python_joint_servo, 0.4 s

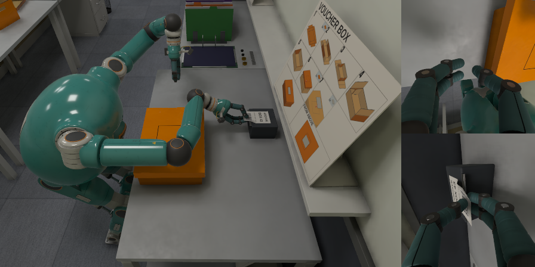R joints 119 32 -76 92 -154 85 89, 685 60 80, 89 1 -46, -46 0 -89, 0, tips 0 -9 145, 12 6 146, -12 7 147. L joints 92 92 -18 123 -55 102 -22, 382 233 166, 0 -28 -96, 2 -96 28, 12, tips 0 15 145, 12 -14 146, -12 -14 146. Torso joints 303. Base. Camera 516 -806 871, -2 70 -72, 100 1 -1
right.servo_j([2.070, 0.551, -1.328, 1.598, -2.685, 1.487, 1.560])
right.gripper.move(0.000)
right.move_thumb(0.000, -0.009, 0.145)
right.move_index(0.012, 0.006, 0.146)
right.move_middle(-0.012, 0.007, 0.147)
left.servo_j([1.599, 1.598, -0.320, 2.147, -0.968, 1.776, -0.389])
left.gripper.move(0.012)
left.move_thumb(0.000, 0.015, 0.145)
left.move_index(0.012, -0.014, 0.146)
left.move_middle(-0.012, -0.014, 0.146)
torso.move(0.303)
base.move(0.000, 0.000, 0.000)

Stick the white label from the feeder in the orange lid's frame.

right.servo_j([2.123, 0.567, -1.258, 1.634, -2.560, 1.558, 1.505])
right.move_thumb(0.000, 0.001, 0.141)
right.move_index(0.012, -0.002, 0.142)
right.move_middle(-0.012, -0.001, 0.143)
left.move_index(0.012, -0.015, 0.146)
